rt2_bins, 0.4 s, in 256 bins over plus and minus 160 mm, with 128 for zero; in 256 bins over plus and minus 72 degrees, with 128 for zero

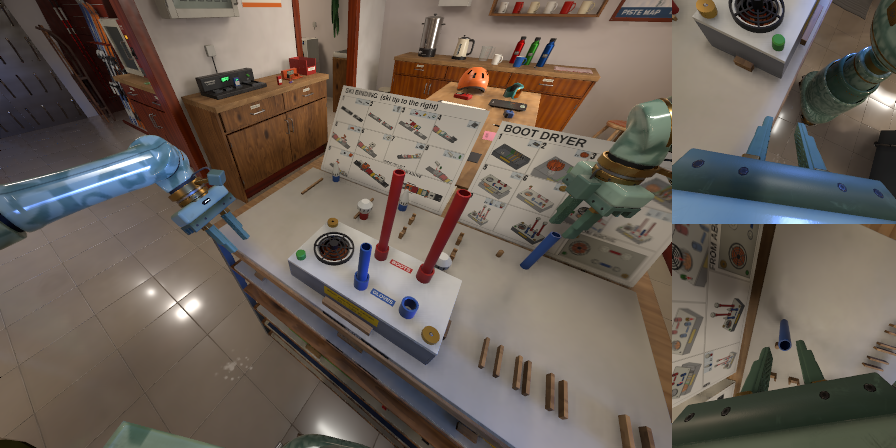R 573 -403 161, -1 1 -100, -100 -9 0, 34. L 452 294 112, -12 -53 -84, -98 21 0, 32. Base. Camera 157 14 493, 71 12 -70, 17 -98 0

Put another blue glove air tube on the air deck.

0 128 128 120 128 128 128 176 128 128 128 128 128 128 182 128 128 128
